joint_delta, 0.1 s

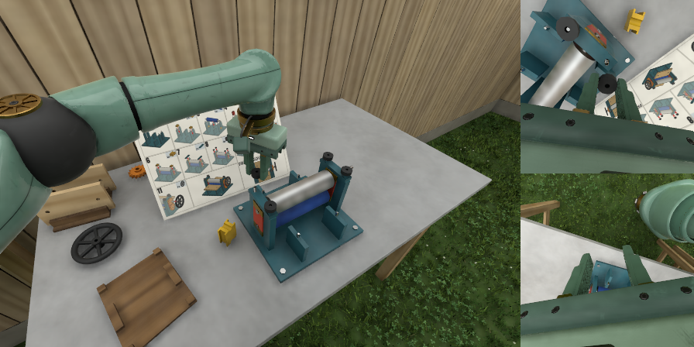R joints 95 91 -65 125 -129 139 105, 323 -418 303, 0 1 -100, -84 53 0, 44. L joints 101 -3 -95 57 129 -106 59, 549 -39 200, 1 0 -100, 57 82 1, 25. Torso joints 322. Base. Head -6 43. Camera 154 -9 563, 73 -7 -68, -10 -100 0

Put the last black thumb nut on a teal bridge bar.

R500501500500501499500500 L499510498530496508515494 B500500500
